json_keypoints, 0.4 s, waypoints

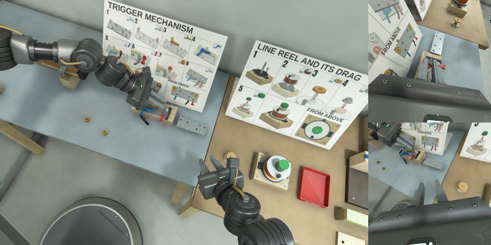R 539 -222 146, 44 62 -64, 82 -58 0, 26. L 630 31 75, 33 -71 -62, -91 -42 0, 11. Base. Camera 309 -231 843, 37 18 -91, 61 -79 9
{"right": {"points": [485.7, -297.3, 222.9, 520.1, -209.2, 145.6, 557.3, -235.5, 145.6]}, "left": {"points": [590.3, 116.3, 149.3, 615.3, 24.4, 74.7, 643.8, 37.5, 74.7]}, "base": [0.0, 0.0, 0.000]}

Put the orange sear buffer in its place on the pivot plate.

{"right": {"points": [486.0, -297.9, 222.6, 519.9, -209.6, 145.3, 557.3, -235.8, 145.3]}, "left": {"points": [591.0, 114.6, 147.2, 621.3, 25.2, 72.5, 639.4, 33.5, 72.5]}, "base": [0.1, 0.0, -0.001]}
